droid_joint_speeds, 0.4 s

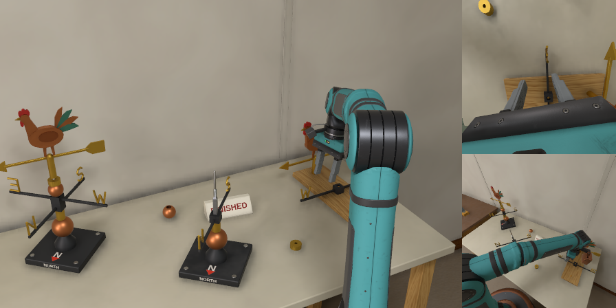R joints 46 7 104 9 77 47, 513 -418 112, 2 21 -98, 100 -10 0, 50. Camera -389 770 992, 65 -59 -48, -67 -74 -1

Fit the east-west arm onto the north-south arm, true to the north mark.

[0.16, 0.19, -0.18, 0.01, -0.02, 0.09, 0.54]
